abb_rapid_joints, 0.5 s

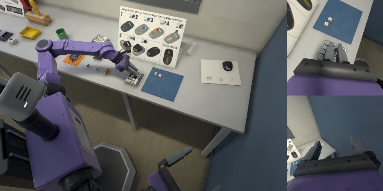R joints 0 77 -118 136 48 87 6, 410 -366 442, 100 3 -7, 3 -100 6, 94. L joints 127 86 54 124 77 57 -15, 506 272 81, 52 -39 -76, -61 -80 0, 15. Torso joints 613. Camera 281 -379 915, 19 49 -85, 88 -47 -6
T_ROB_R: MoveAbsJ [0.2,76.9,-118.1,135.7,47.7,87.0,6.1], vmax, fine, tool0;
T_ROB_R: g_MoveTo 94.0;
T_ROB_L: MoveAbsJ [126.7,86.2,54.5,124.5,76.9,57.2,-14.9], vmax, fine, tool0;
T_ROB_L: g_MoveTo 14.9;
Set_torso [612.9];

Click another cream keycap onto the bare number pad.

T_ROB_R: MoveAbsJ [0.1,76.9,-118.1,135.7,47.7,87.1,6.1], vmax, fine, tool0;
T_ROB_L: MoveAbsJ [126.0,92.5,53.1,119.6,91.6,63.1,-49.6], vmax, fine, tool0;
T_ROB_L: g_MoveTo 9.1;
